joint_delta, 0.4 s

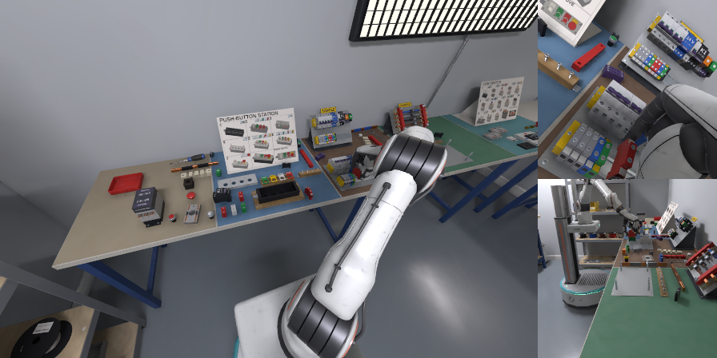R joints 57 42 76 28 54 -94, 549 -532 924, 1 0 -100, 100 -6 1, 31, tips 21 30 176, 21 102 178, 9 64 89, -14 60 80, -31 59 73. Torso joints 518. Base. Head -19 45. Camera 18 127 1588, 67 -23 -71, -32 -95 0

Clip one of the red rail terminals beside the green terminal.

R493516519527472487485t502527494i504475494m500500500r499501499l501500500 B500500500 E501500
